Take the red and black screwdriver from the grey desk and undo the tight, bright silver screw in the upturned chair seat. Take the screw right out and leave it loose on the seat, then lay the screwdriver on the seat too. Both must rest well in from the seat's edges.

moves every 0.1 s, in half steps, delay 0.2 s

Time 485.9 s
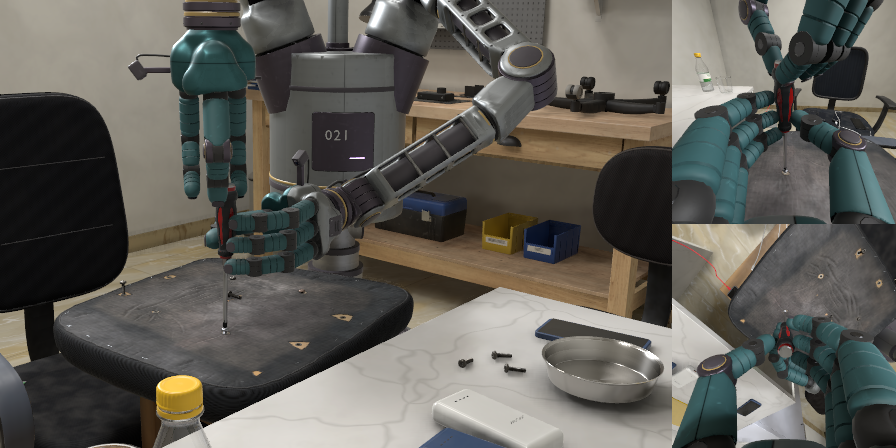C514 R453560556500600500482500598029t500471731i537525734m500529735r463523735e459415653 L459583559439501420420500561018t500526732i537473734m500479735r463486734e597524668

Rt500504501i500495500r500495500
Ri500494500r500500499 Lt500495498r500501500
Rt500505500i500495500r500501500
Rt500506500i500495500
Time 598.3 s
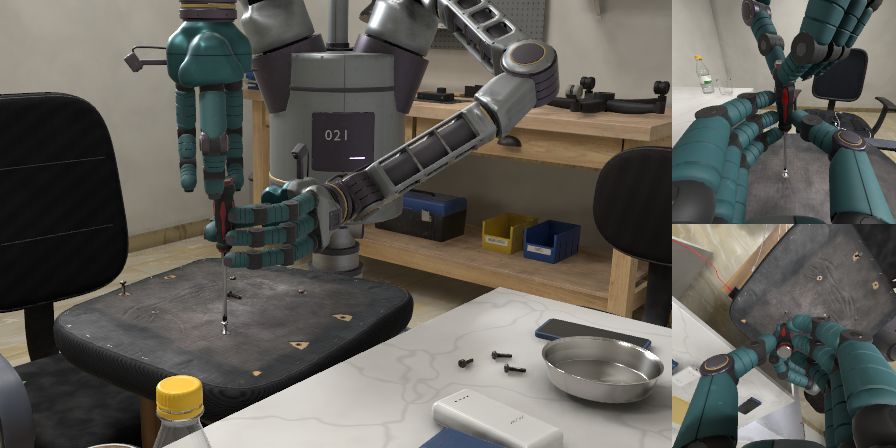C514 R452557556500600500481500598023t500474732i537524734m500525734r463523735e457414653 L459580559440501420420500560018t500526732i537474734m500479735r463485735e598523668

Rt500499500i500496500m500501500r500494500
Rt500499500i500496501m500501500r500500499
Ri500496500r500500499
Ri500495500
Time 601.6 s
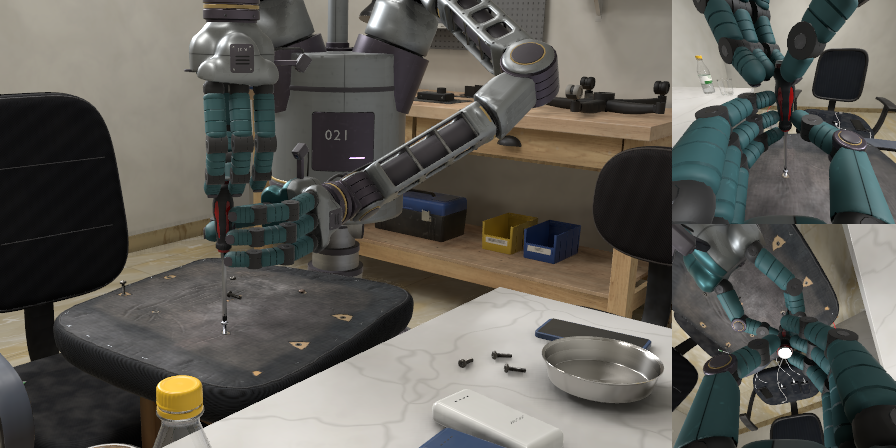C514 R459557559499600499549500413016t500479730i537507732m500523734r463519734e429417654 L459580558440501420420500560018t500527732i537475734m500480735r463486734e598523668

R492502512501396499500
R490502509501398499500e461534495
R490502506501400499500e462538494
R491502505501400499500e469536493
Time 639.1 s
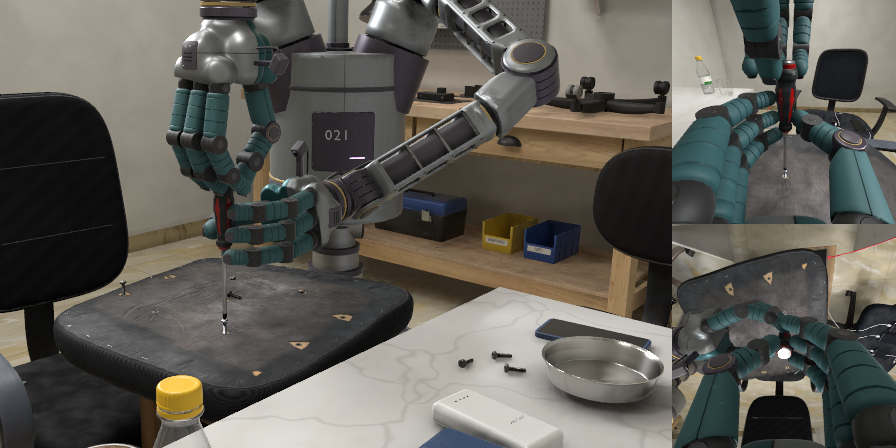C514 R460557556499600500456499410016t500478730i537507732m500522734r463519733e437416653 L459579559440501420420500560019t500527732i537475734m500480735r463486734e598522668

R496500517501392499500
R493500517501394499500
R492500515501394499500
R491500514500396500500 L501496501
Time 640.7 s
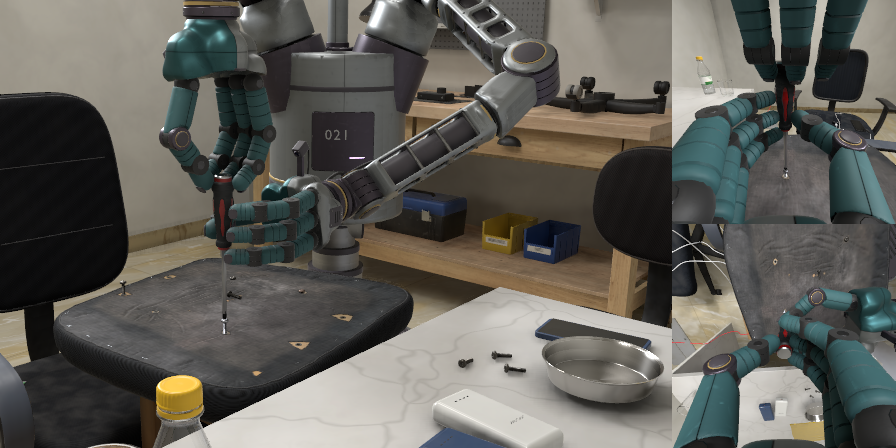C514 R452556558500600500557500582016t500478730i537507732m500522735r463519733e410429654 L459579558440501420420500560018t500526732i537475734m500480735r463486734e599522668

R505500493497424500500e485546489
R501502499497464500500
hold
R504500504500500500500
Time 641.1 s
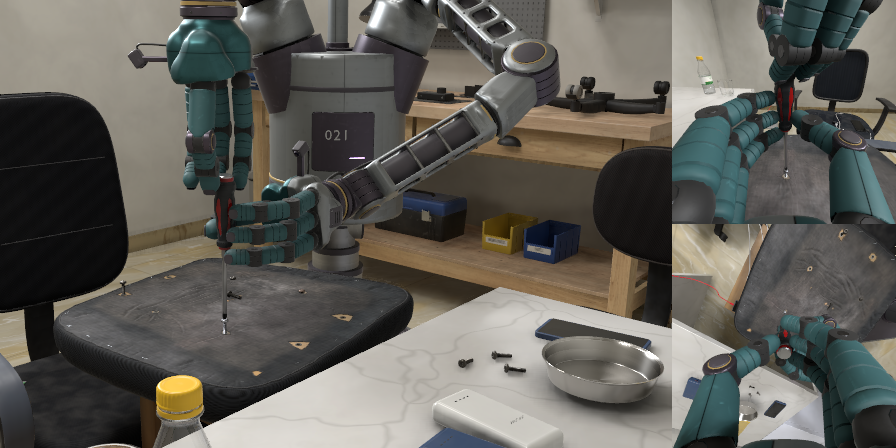C514 R452557556500600500499500600016t500479730i537507732m500522734r463519734e407435654 L459579558440501420420500560018t500526732i537474734m500480735r463486734e599522668

hold
hold
R503498503500502500500t500504499m500496499r500498500
R503498506500512500500t500500501m500499500r500499500
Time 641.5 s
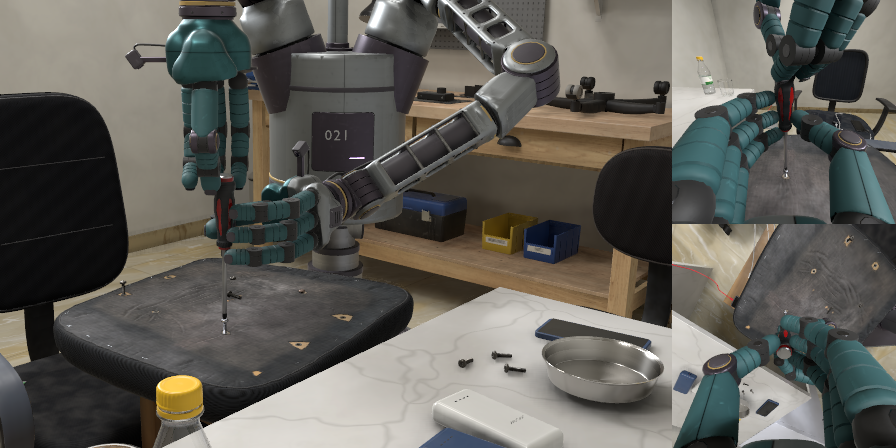C514 R452557556500600500500500600016t500479730i537507732m500522734r463519734e407435654 L459579558440500420420500560018t500526732i537474734m500480735r463486734e599523668

R501496510500544500500t500499500i500501500m500501500r500501500
R502494514500578500500t500498500i500502500m500502500r500502500
R503494516501594501500t500498499i500503500m500503499r500502499
R505494514501594501500t500498499i500504500m500503500r500502499e517488498
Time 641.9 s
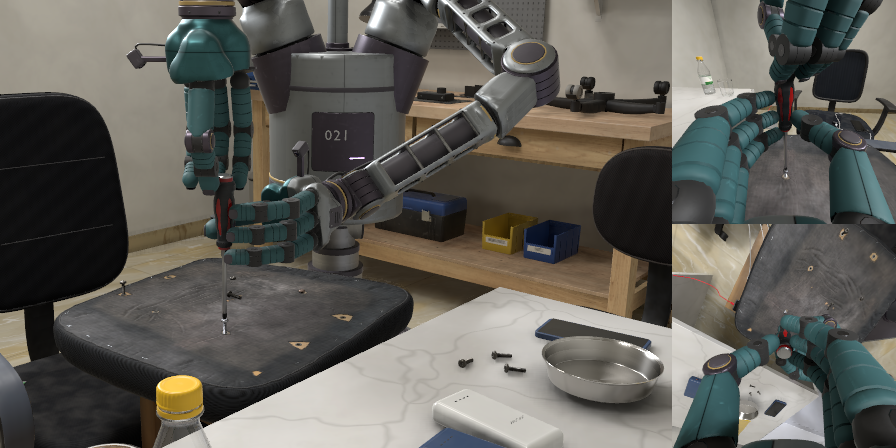C514 R452556557501600500523500597018t500477731i537507732m500523735r463521734e407432655 L459579558440500420420500560018t500526732i537474734m500479735r463486734e599522668

R508494512500594500500t500490500i500515501m500509500r500508500
R508496512500594500500t500488501i500520502m500509501r500509501
R511494509501594499500t500492501i500518502m500505500
R512494508503594500500t500498501m500499500
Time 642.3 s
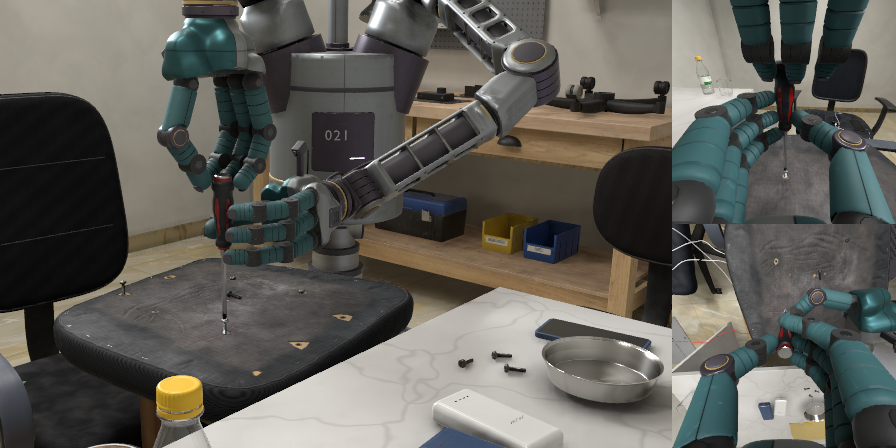C514 R453556559500600499582500557030t500471730i537516733m500529734r463526734e410426656 L459579559439501420420500561018t500526732i537474734m500479735r463486734e599522668

R514494506503596500500m500498500
R514496504501596501500e530496492
R514494501500596500500i500501500
R513496499500598500500
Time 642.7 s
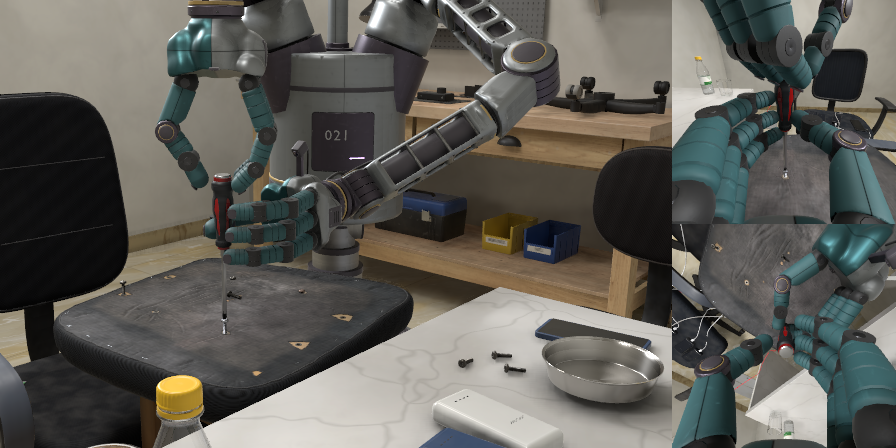C514 R455556560500600500599500487037t500466732i537530734m500531735r463531734e416422655 L459579558439501420420500561018t500526732i537474734m500479735r463486734e599522668

R512494495500600500500
R512494495500600500500
R510494494501600499500
R509496492500602500500
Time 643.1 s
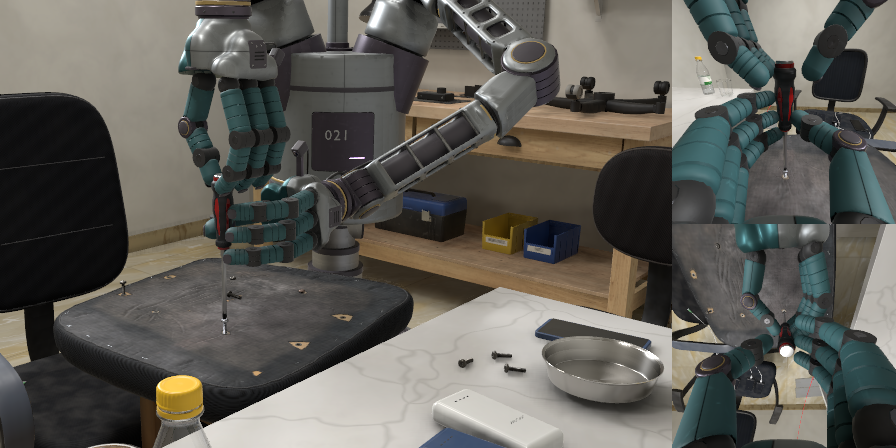C514 R458556559500600500562500422036t500467732i537531734m500531735r463531734e424419655 L459579558440501420420500560018t500526732i537474734m500479735r463486734e599522668

R505496490500604500500
R502496490500604500500e533508489
R498496489500606500500e529510490
R498496491500606500500e532508490
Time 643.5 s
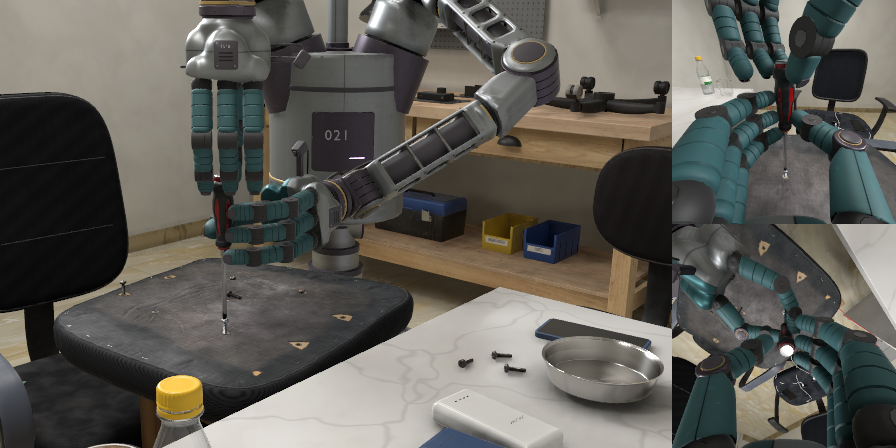C514 R459556557500600500487500401036t500467732i537531734m500531735r463531734e432418653 L459579558440501420420500560018t500526732i537474734m500479735r463486734e599522668

R495496491499606501500
R493496493497606500500
R492496494497606500500
R489496497500606500500
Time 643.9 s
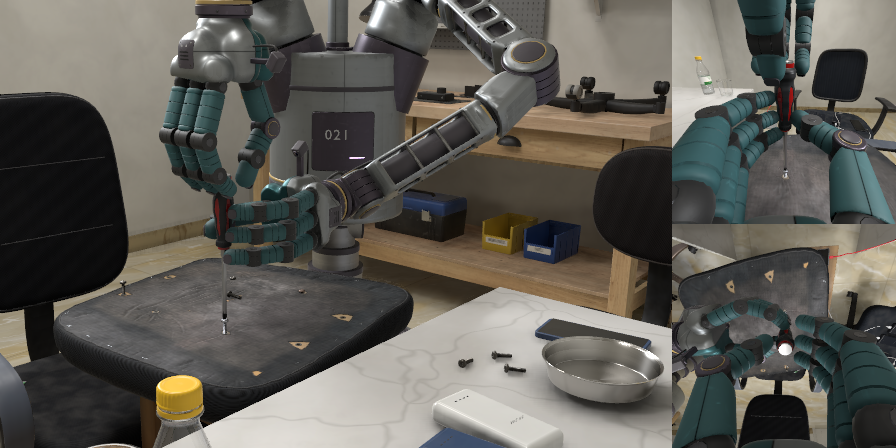C514 R458556554500600501418501442036t500467732i537531734m500531735r463531734e439417652 L459579558439501420420500561018t500526732i537474734m500479735r463486734e599522668

R489496499500606500500
R486496502499606501500
R488496505499606501500e528502499
R491496508500606503500e528504499
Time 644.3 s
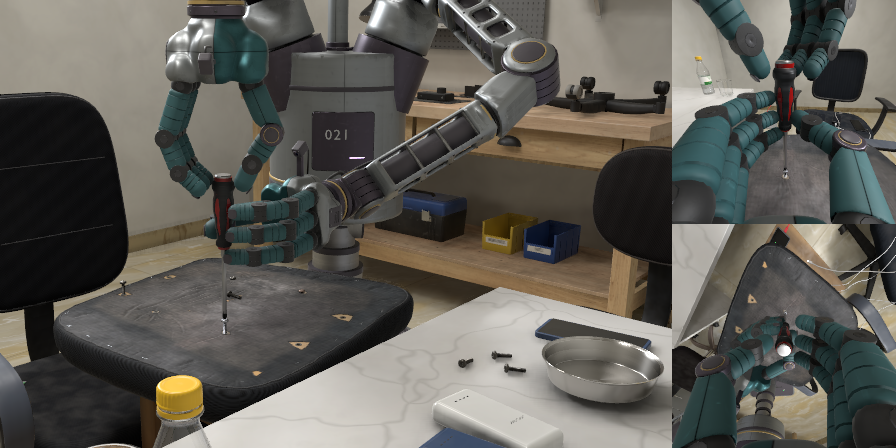C514 R455556553501600501402501521036t500467732i537531734m500531735r463531734e446416652 L459579558440501420420500561018t500526732i537474734m500479735r463486734e599522668

R491496511501606501500e533504498
R494494511500606500500
R492496512500594503500
R495496510500554503500
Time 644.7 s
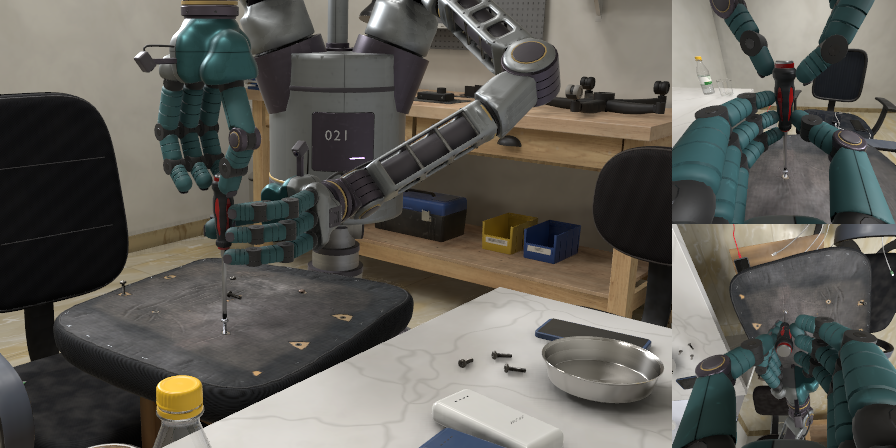C514 R453556554501600500449500586036t500467732i537531734m500531735r463531734e451413653 L459579558440501420420500560018t500526732i537474734m500479735r463486734e599522668

R501496504500516503500
hold
hold
R501496501500498500500t500503500i500497500m500497500r500497500
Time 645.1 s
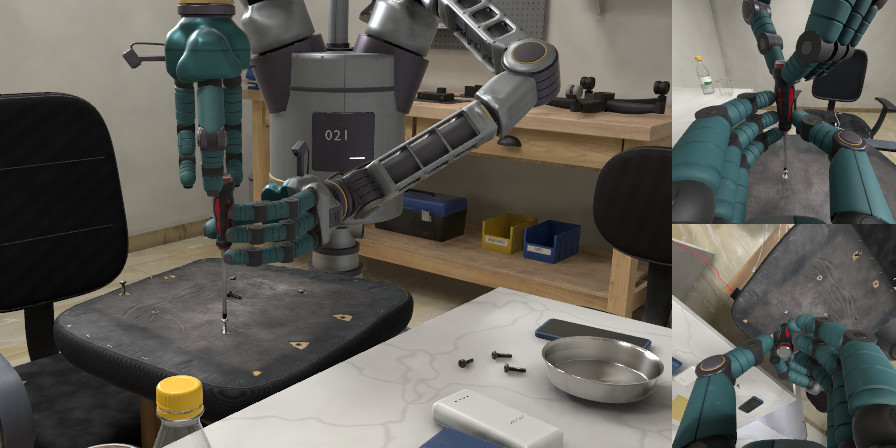C514 R452556556500600500483500599036t500467732i537531734m500531735r463531734e455413654 L459579559439501420420500561018t500526732i537474734m500479735r463486734e599522668

Rt500505500i500495500m500495500r500495500
R500496503m500495500
Rt500504500i500495500m500495500r500495500
Rt500504500i500495500m500495500r500495500
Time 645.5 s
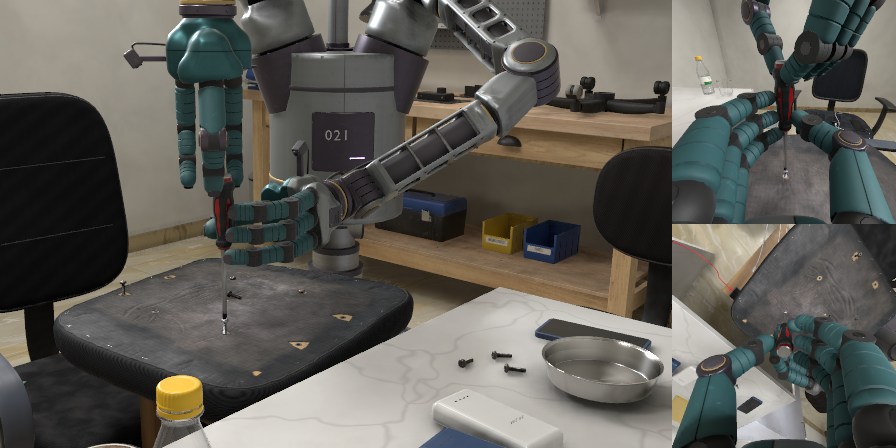C514 R452556556500600500482500598030t500470732i537528734m500528735r463528735e455413654 L459579558439501420420500561018t500526732i537474734m500479735r463486734e599522668

Rt500504500i500495500m500495500r500495500
Rt500504500i500495500m500495500r500495500
Rt500504500i500495500m500500499r500495500
Rt500499500i500495500m500500499r500495500
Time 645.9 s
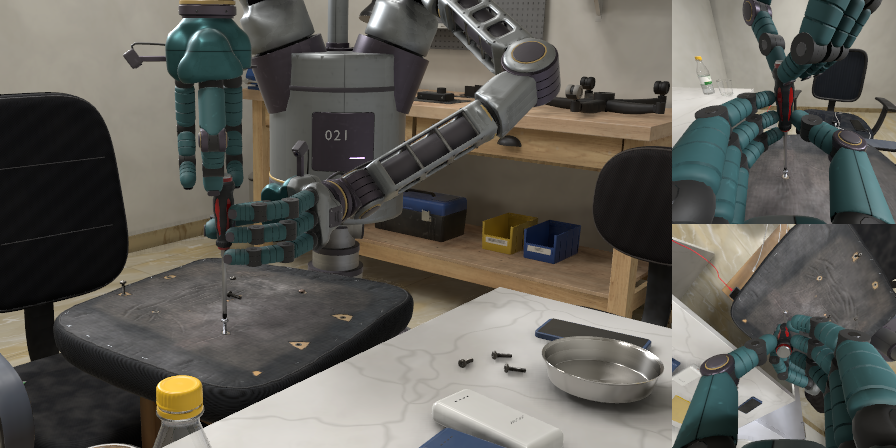C514 R452556556500600500482500598021t500474732i537522734m500523735r463522735e455413654 L459579558440501420420500560018t500526732i537474734m500479735r463486734e599522668

Ri500495500r500499500
Ri500495500
Ri500495500
Ri500495500
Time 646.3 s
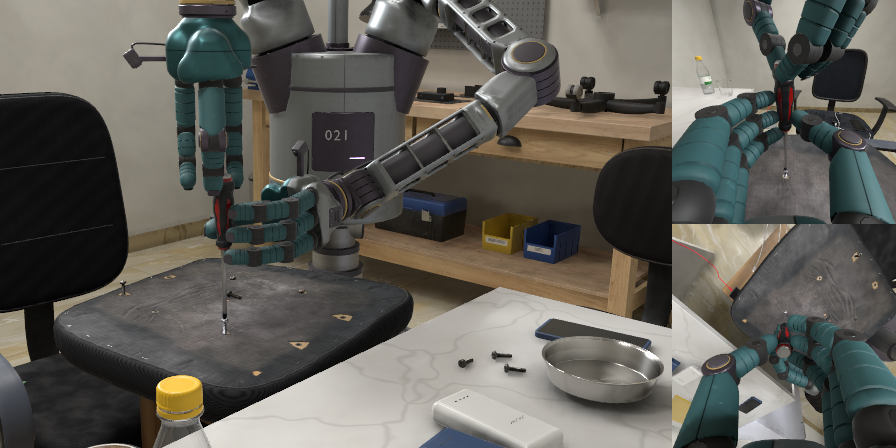C514 R452556556500600500482500598022t500473732i537517735m500524734r463520735e455413654 L459579558440501420420500560018t500526732i537474734m500479735r463486734e599522668

Ri500495500
Rt500503499i500500499r500498499
Rt500507497i500499498m500497499r500496498
Rt500511496i500497498m500495498r500493498
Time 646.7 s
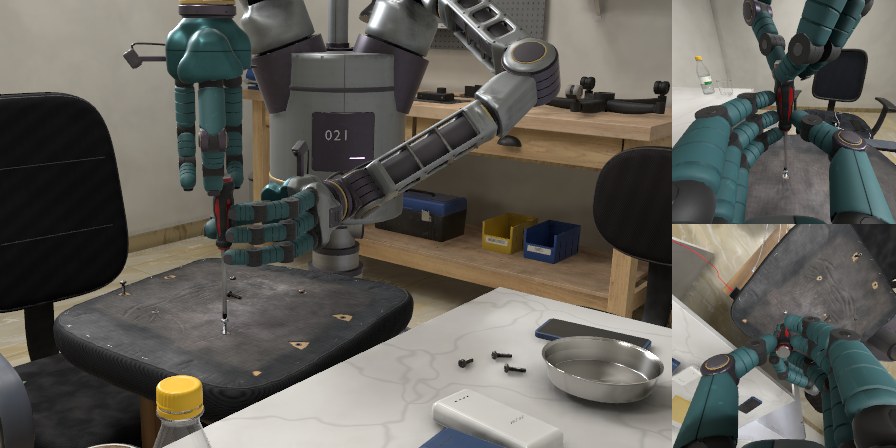C514 R452556556500600500482500598022t500473732i537511735m500524734r463520735e455413654 L459579558440501420420500560018t500526732i537474734m500479735r463486734e599522668

Rt500511496m500494498r500493498
Rm500494498
R501498501m500494498
R501502501500492500500r500493497e513518491
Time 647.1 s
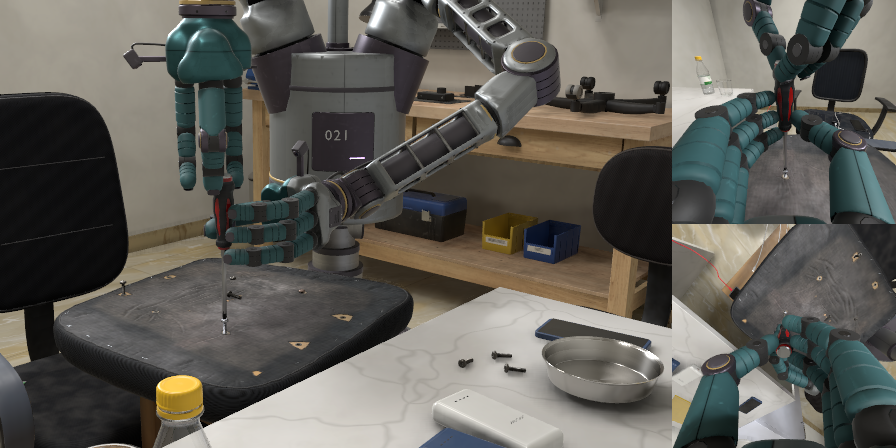C514 R452556556500600500482500598018t500477731i537508732m500523734r463519734e455413654 L459579559439501420420500561018t500526732i537474734m500479735r463486735e599522668

R504502499500462500500e509520489
R506502495499432501500i500499500r500493498
R506502495499416501500
R510500496500402500500
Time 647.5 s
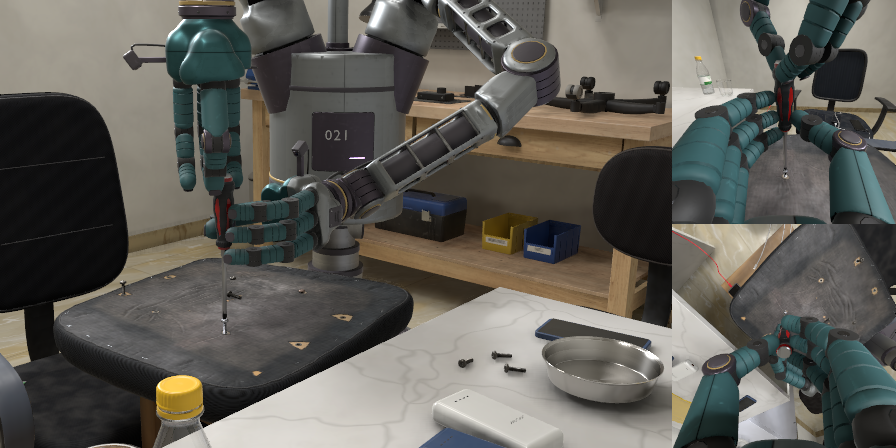C514 R452556555500600500463500593017t500477730i537508732m500522734r463518734e455414653 L459579559440501420420500560019t500526732i537474734m500479735r463486735e599522668

R513500496500394500500
R513502496499390499500
R513502499499390499500
R513500502497390500500
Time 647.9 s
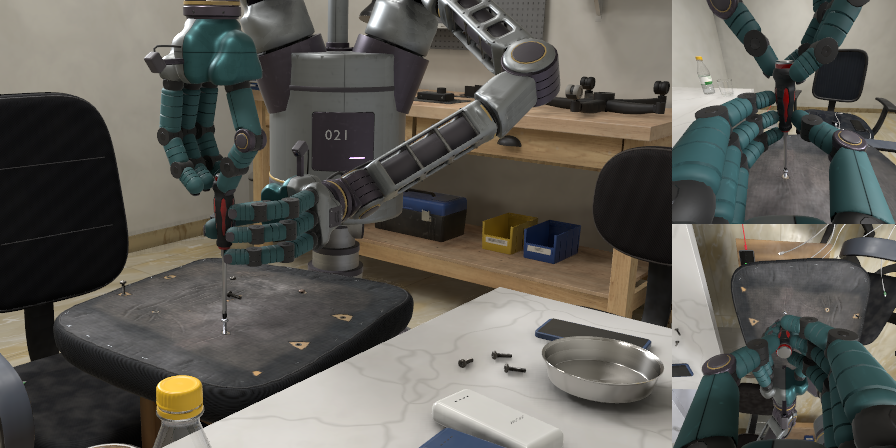C514 R454556553500600501410499544017t500478730i537507732m500522734r463518734e449416652 L459579558440501420420500560019t500527732i537474734m500480735r463486734e598522668

R515500505499390499500
R514502509499390499500e462518494 L501494501
R512502511499390499500e461516495
R510500515499390499500e465514497
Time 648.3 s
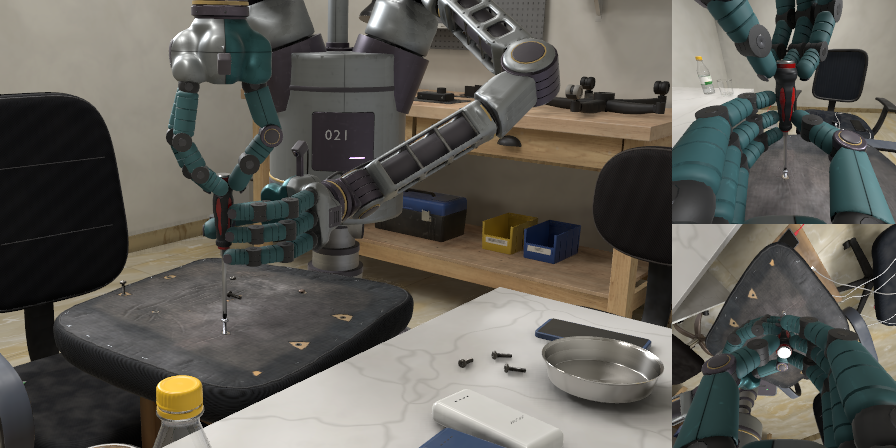C514 R457556553500600500407500463016t500477730i537507732m500522734r463518734e443417652 L459579559440501420420500560019t500527732i537475734m500480735r463486734e599522668

R508500515500390500500e465516497
R508502517501390499500
R503502519501392499500
R499500520500392497500 L500496503
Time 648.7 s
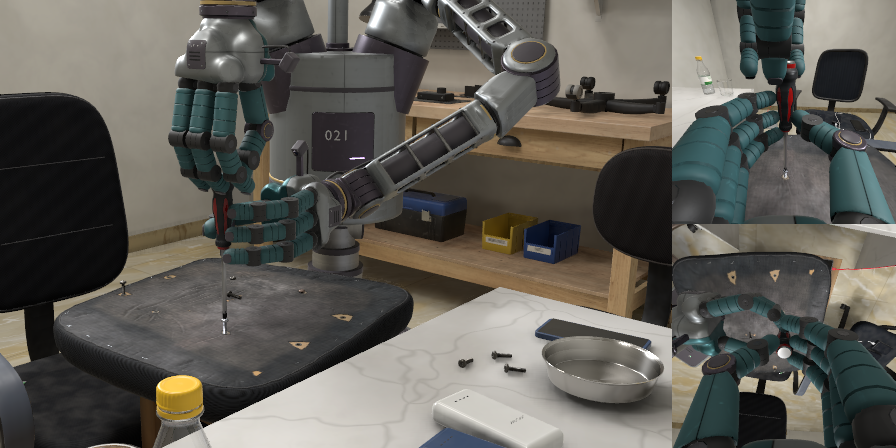C514 R459556555499600500466499406016t500478730i537507732m500522734r463518734e435417653 L459579558440501420420500560019t500527732i537475734m500480735r463486734e599522668

R499500520500394497500
R495500515500396500500
R494502514501396499500
R494502514501396499500
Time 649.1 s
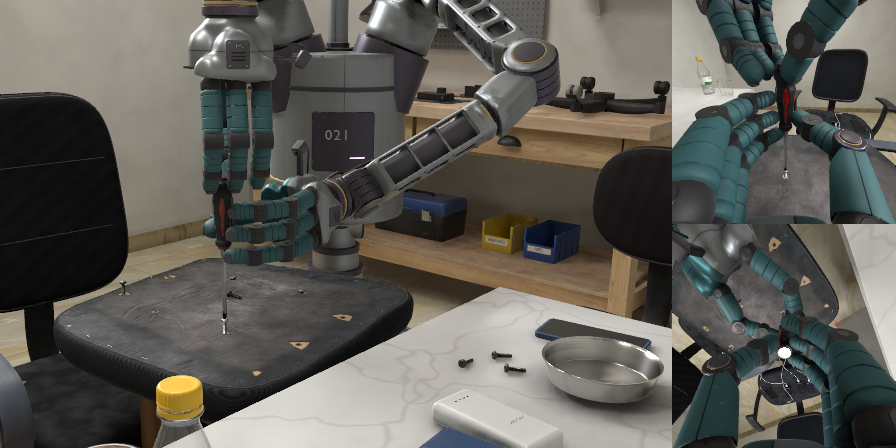C514 R459556558499600499553499415016t500478730i537507732m500522734r463518734e427417654 L459579559440501420420500560018t500527732i537475733m500480735r463487734e599522668

R491502511500398500500
R491502511501398501500e466532495
R491502508503398500500
R490502504501400499500
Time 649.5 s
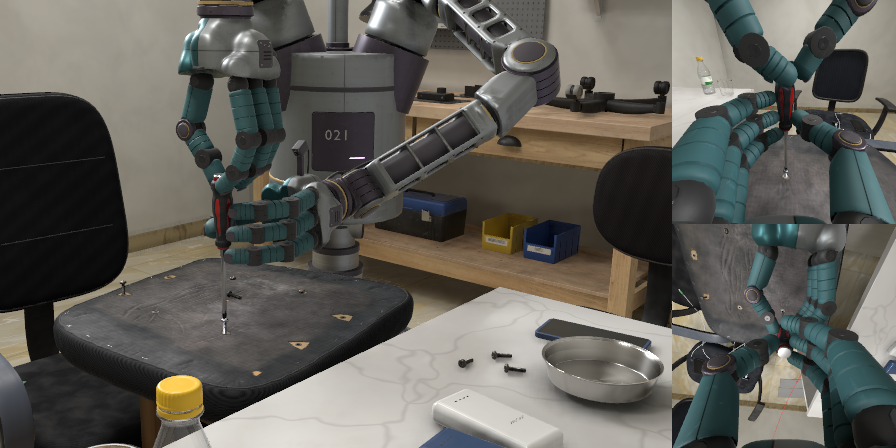C514 R457556560500600499594500467016t500478730i537507732m500522734r463518734e419420655 L459579559440501420420500560018t500526732i537475733m500480735r463487734e599522668

R489502502501402499500
R491502502500402500500
R494502500500402500500
R493502495500404500500
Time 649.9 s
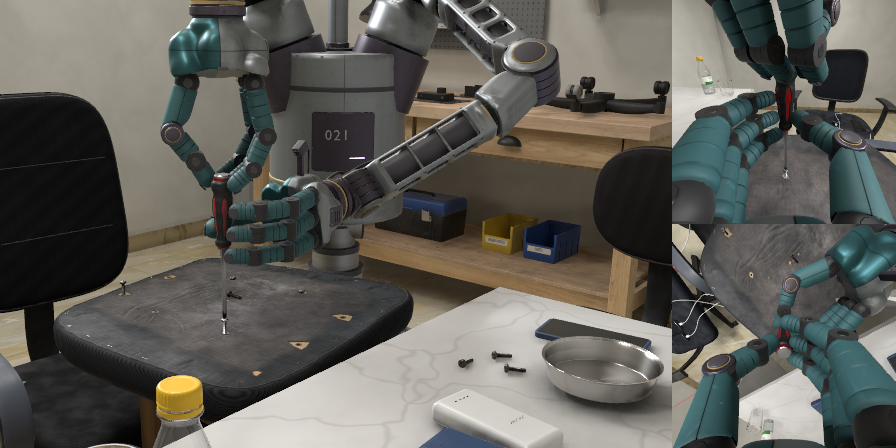C514 R454556560500600500591500540016t500477730i537507732m500522734r463518734e413425655 L459579559440501420420500560018t500526732i537475734m500480735r463487734e599522668

R493502493500404500500e484544488
R498502491500404500500e487544488
R500502492499404501500e491544487
R502502496499426501500t500507498m500494498r500493497e491540490
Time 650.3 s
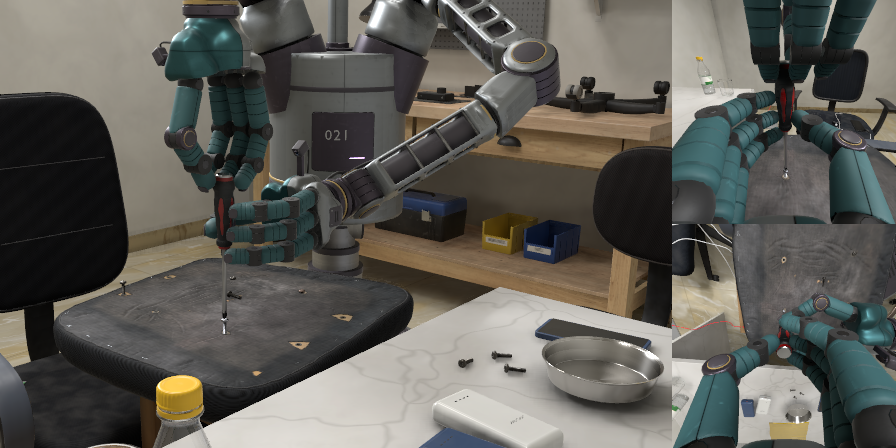C514 R452556558501600500541500591016t500478730i537507732m500522734r463518734e408431654 L459579558440501420420500560018t500526732i537474734m500480735r463486734e599522668

R501502499499464501500
hold
R500502503500500500500
R501502504
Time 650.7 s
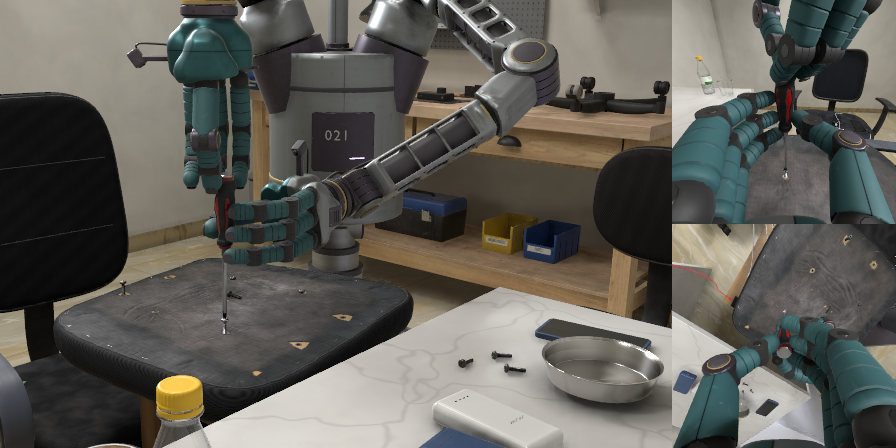C514 R452556557500600500499500600016t500478730i537507732m500522733r463518734e407435654 L459579558440501420420500560018t500526732i537474734m500480735r463486734e599522668

hold
R503500503500502500500t500503499m500497499r500496499
R501498501500506500500t500499500m500499500r500499500
R503498506500528500500i500501500m500501500r500501500
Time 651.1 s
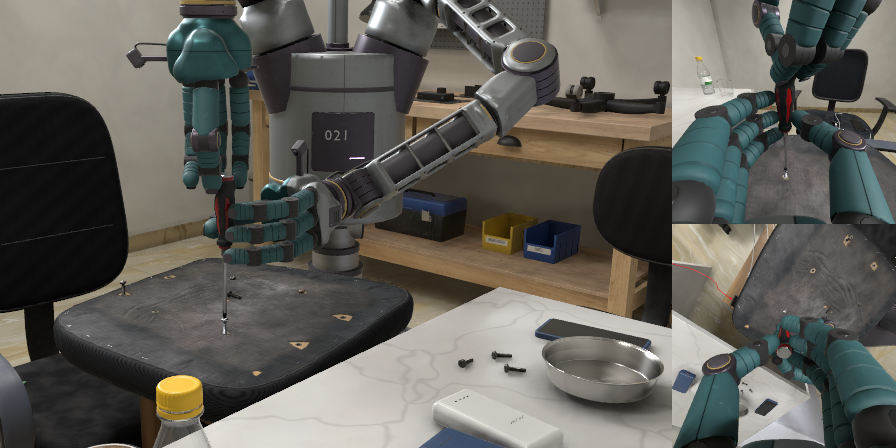C514 R452556557501600500499500600016t500478730i537507732m500522734r463518734e406435654 L459579558440501420420500560018t500526732i537474734m500480735r463486734e599522668

R505496512500564500500t500498500i500502500m500502500r500502500
R508494515500588503500t500498500i500503500m500503500r500502500e516486499
R508494515501594501500t500497500i500504500m500503500r500502499
R509494513500594500500t500490500i500515501m500510500r500509499
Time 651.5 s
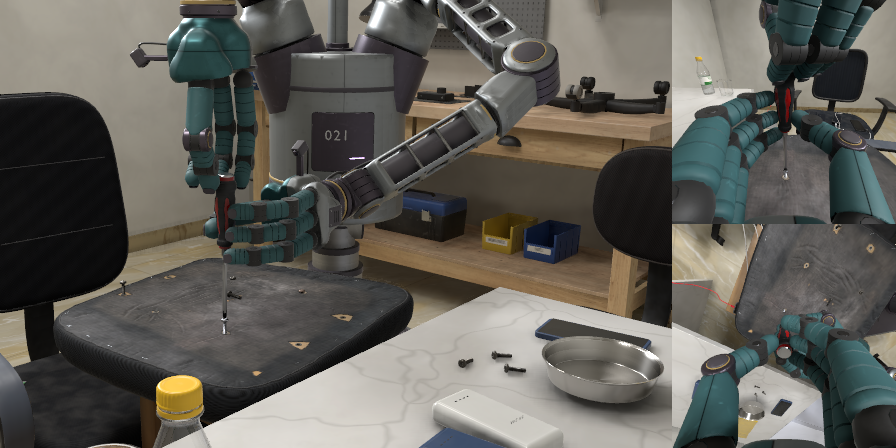C514 R452556558501600500532500595020t500475731i537508732m500524734r463522735e408431655 L459579558440501420420500560018t500526732i537473734m500479735r463486735e599522668

R508494512500594500500t500488501i500520502m500511501
R512496511500594500500t500493501i500518502
R511496509503594500500t500499501m500501501r500503501
R512494508503596500500m500497500
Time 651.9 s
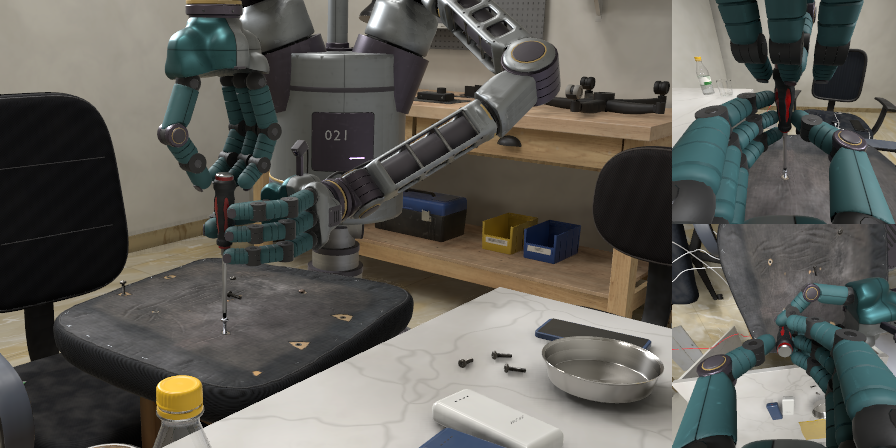C514 R454556560500600499587500550039t500466731i537524734m500534734r463529734e412425656 L459579559439501420420501561018t500526732i537474734m500479735r463485735e599522668

R512494505500596500500e526494493
R515494502500596500500i500501500m500497500
R511496501501598499500
R513496496501598499500
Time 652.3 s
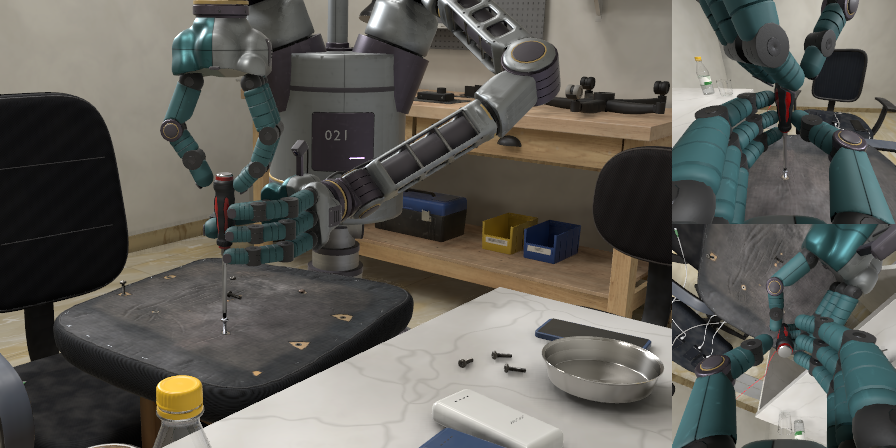C514 R457556561500600499597500478038t500466732i537531734m500532735r463531735e417421655 L459579559439501420420500561018t500526732i537474734m500479735r463485735e599522668

R512496495500600500500
R512494495500602500500
R510494494500602500500
R506496492500602500500
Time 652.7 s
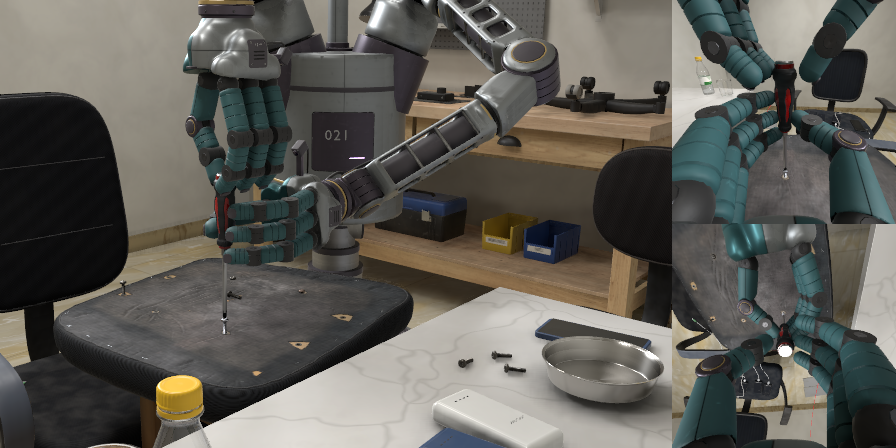C514 R459556560500600500554500416036t500467732i537531735m500531735r463531735e425418655 L459579558439501420420500561018t500526732i537474734m500479735r463485735e599522668

R503496489500602500500e533510486
R501496489500604500500
R498496489500606500500
R498496491499606499500
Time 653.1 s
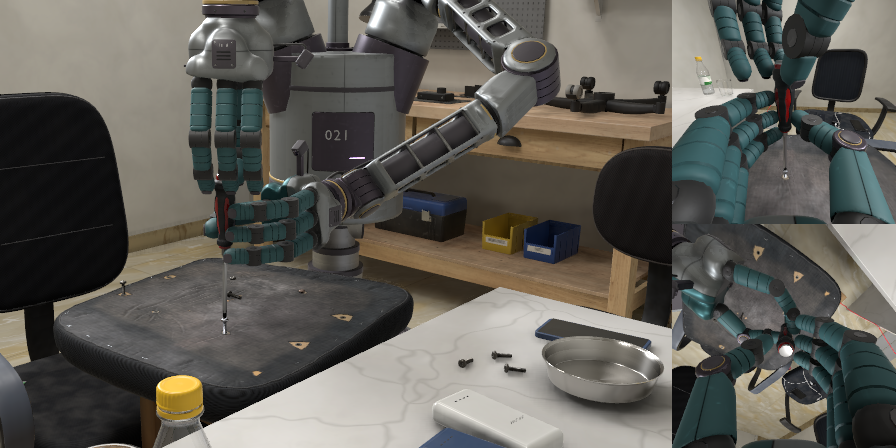C514 R460556557500600500477500403036t500467732i537531735m500531735r463531735e433417653 L459579559439501420420500561018t500526732i537474734m500479735r463485735e599522668

R495496491497606500500
R490496495499606501500
R490496498500606500500
R490496498500606500500e527508494
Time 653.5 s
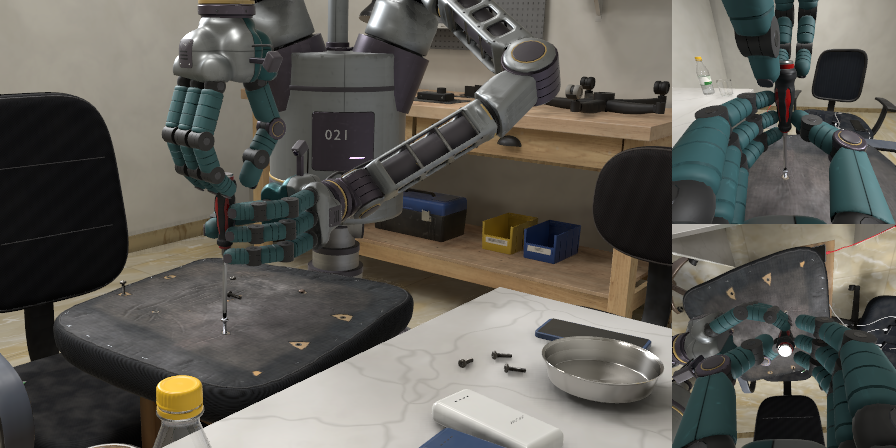C514 R459556555500600500413501451036t500467732i537531735m500531735r463531735e441416653 L459579559439501420420500561018t500526732i537474734m500479735r463485735e599522668

R489496499499606501500e526506496
R487496504499606501500
R487494506499606501500
R488494508500606500500
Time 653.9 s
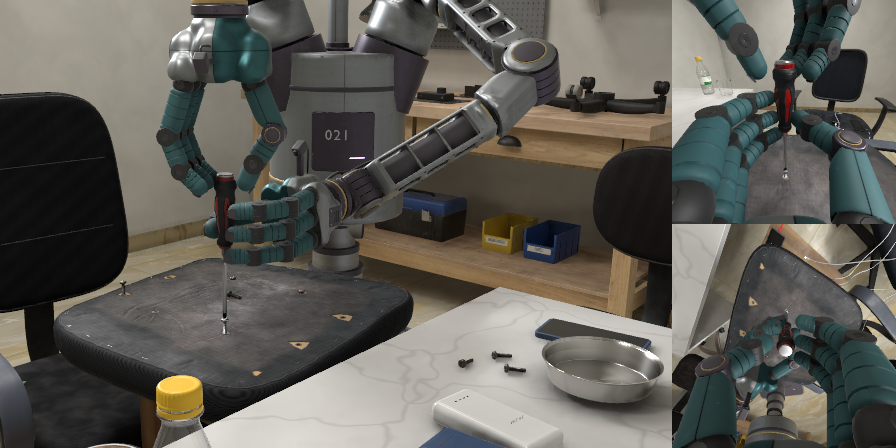C514 R456556554501600500405500531036t500467732i537531735m500531735r463531735e446415653 L459579558439501420420500561018t500526732i537474734m500479735r463485735e599522668

R492496512501606501500
R494498514501606501500
R498496510500578503500
R498496504500532503500
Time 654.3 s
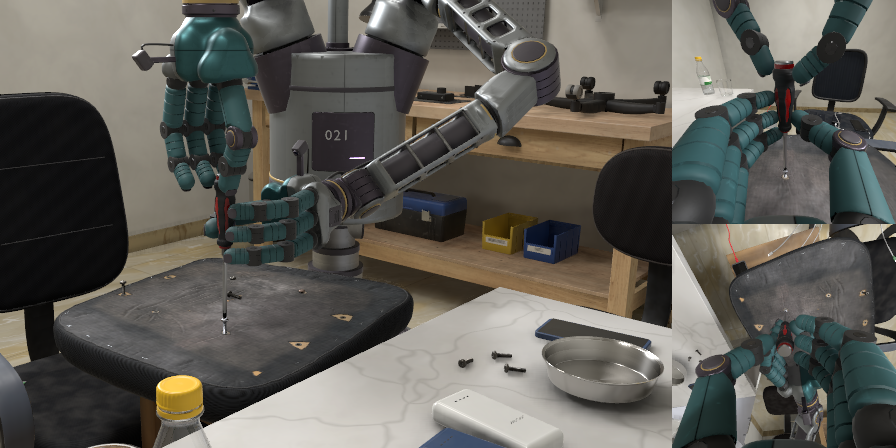C514 R454556556501600500458500591036t500467732i537531735m500531735r463531735e453413654 L459579559439501420420500561018t500526732i537474734m500479735r463485735e599522668

R501496504
hold
Rm500499500r500499500
Rt500505500i500495500m500494500r500494500
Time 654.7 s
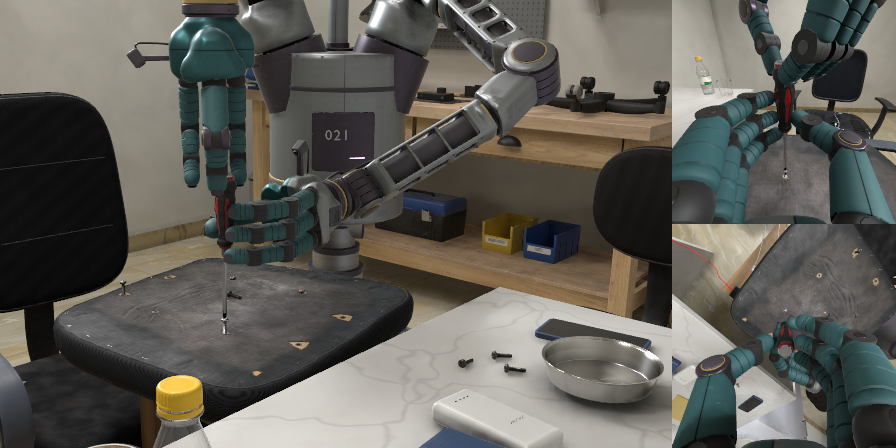C514 R453556556501600500482500598036t500467732i537531735m500531735r463531735e456412654 L459579558439501420420500561018t500526732i537474734m500479735r463485735e599522668

hold
Rt500505500i500495500m500494500r500494500
Rt500505500i500495500m500494500r500494500
Rt500505500i500495500m500499500r500494500
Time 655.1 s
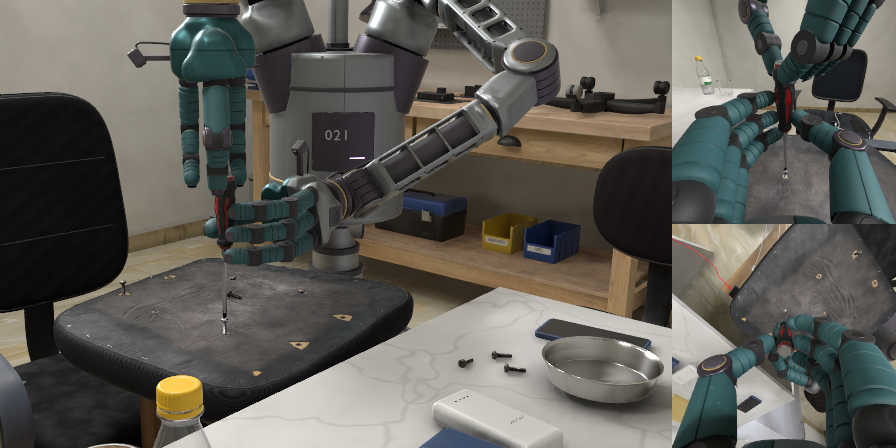C514 R453556556500600500481500598028t500470732i537527735m500526735r463526735e456412654 L459579559439501420420500561018t500526732i537474734m500479735r463485735e599522668

Rt500505500i500495500r500494499
Rt500499500i500495500r500494500
Ri500495500r500495500
Ri500495500r500495500
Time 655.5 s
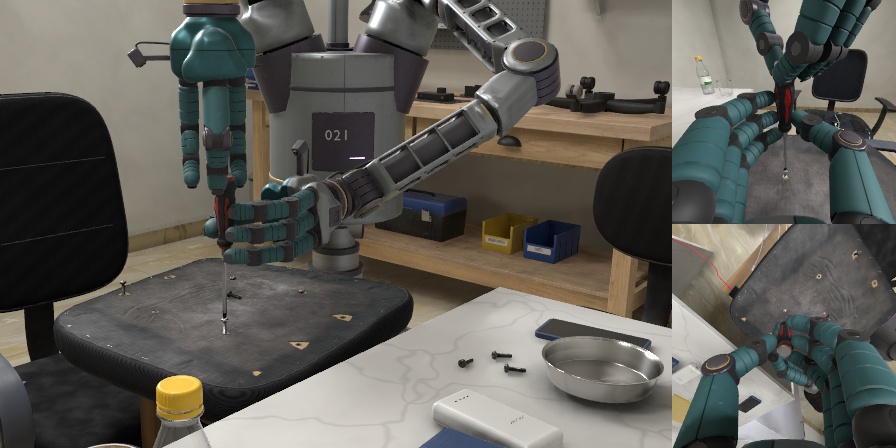C514 R453556556500600500481500598024t500474732i537522735m500526735r463519735e456412654 L459579559439501420420500561018t500526732i537474734m500479735r463485735e599522668

Ri500495500r500501500
Ri500495500
Ri500495500
Ri500495500
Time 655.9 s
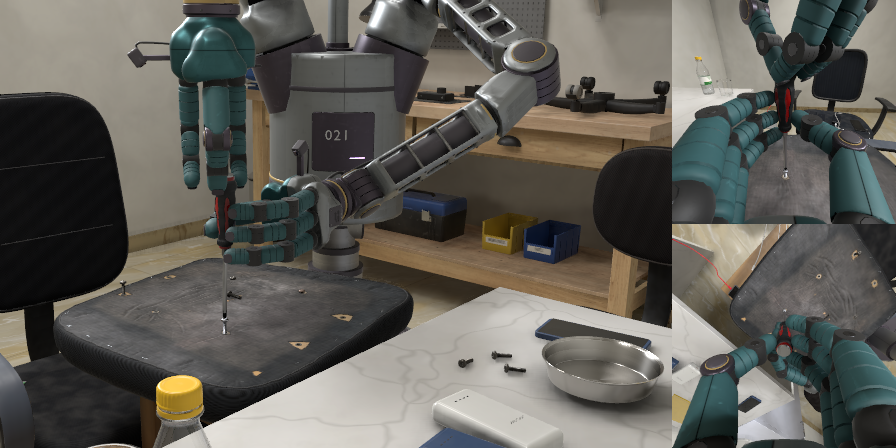C514 R453556556500600500481500598025t500472732i537516735m500526735r463517735e456412654 L459579558439501420420500561018t500526732i537474734m500479735r463486735e599522668

Rt500501500i500500499m500498500r500499500
Rt500505499i500499499m500496499r500497499
Rt500506498r500496499
hold
Rt500506498i500498500m500495498r500496499
Rt500507498m500494498
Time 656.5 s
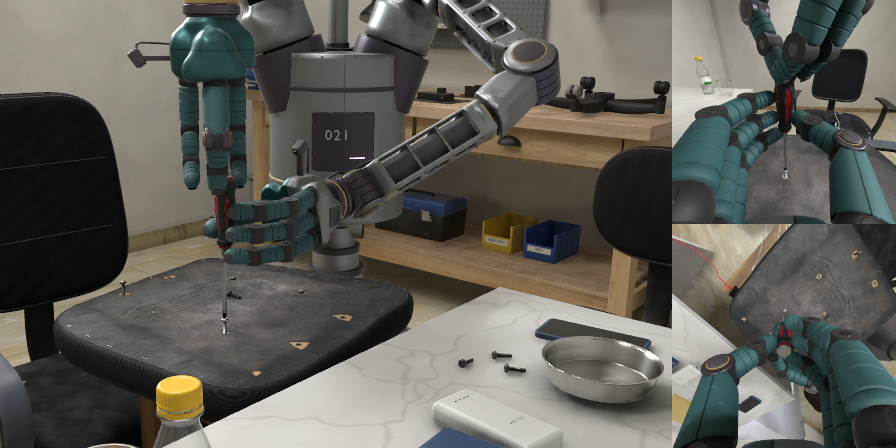C514 R453556556500600500481500598022t500474732i537511734m500525735r463516735e456412654 L459579558439501420420500561018t500526732i537474734m500479735r463485735e599522668

Rt500507497i500498499r500496498
Rt500508497i500498499m500493498r500495498 Lt500496499r500504498
Ri500498499 Lt500498499i500502499m500501499r500502499
R500498503t500509497i500498499r500494498 Lt500501500i500499500m500499500r500499500
R499500501t500510497m500492498e512514492
R500500500t500511496i500498499m500491497e515516492 Lt500502500i500498500m500498500r500498500
R503500497500472500500r500493498e502520490 Lt500502500i500498500m500497500r500498500
R503500495499428501500 Lt500504500i500496500m500496500r500496500
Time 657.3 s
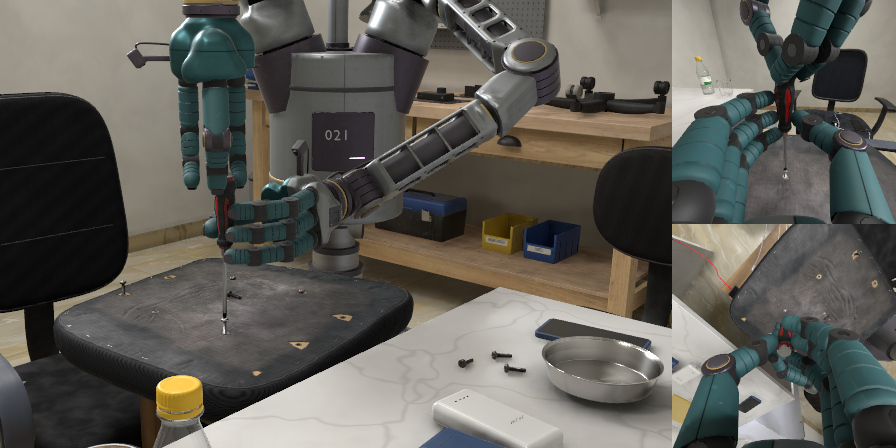C514 R453556556500600500481500598021t500475731i537508732m500525735r463516734e457413654 L459579559439501420420500561021t500527732i537472734m500478735r463484735e599522668

R503498492499398501500r500494498 Lt500506500i500493500m500491500r500488500
R506498492499390501500 L501494501i500495500m500493500r500487500
R509500495500390500500 Lt500503500i500498500
R511498498499390499500 L500494503i500502500m500499499
